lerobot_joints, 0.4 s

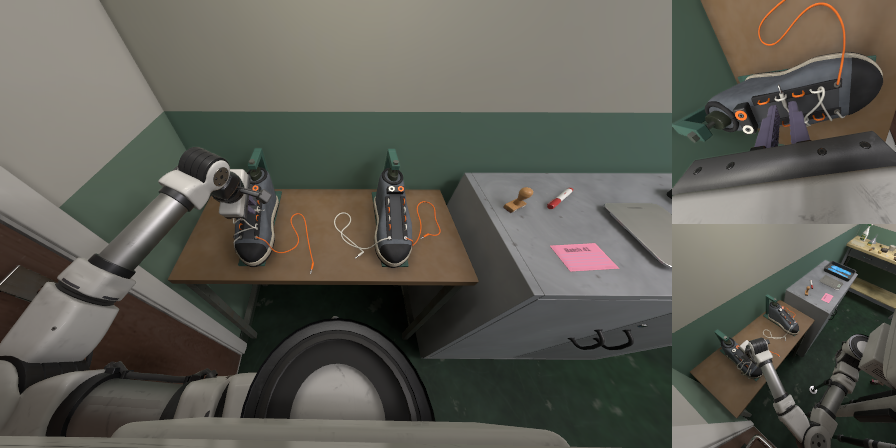R joints -95 86 80 119 99 77 65, 680 247 145, 43 0 -90, -90 -1 -43, 15. Torso joints 615. Base. Camera 246 1 602, 63 1 -77, 1 -100 0
{"j1.pos": -94.5, "j2.pos": 86.5, "j3.pos": 80.0, "j4.pos": 119.2, "j5.pos": 99.0, "j6.pos": 77.1, "j7.pos": 64.6, "grip.pos": 13, "t1.pos": 615.3, "forward.pos": 0.0, "left.pos": 0.0, "turn_left.pos": 0.0}

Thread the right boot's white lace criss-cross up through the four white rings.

{"j1.pos": -92.5, "j2.pos": 86.5, "j3.pos": 81.2, "j4.pos": 121.2, "j5.pos": 100.8, "j6.pos": 76.8, "j7.pos": 60.4, "grip.pos": 13, "t1.pos": 615.3, "forward.pos": 0.0, "left.pos": 0.0, "turn_left.pos": 0.0}
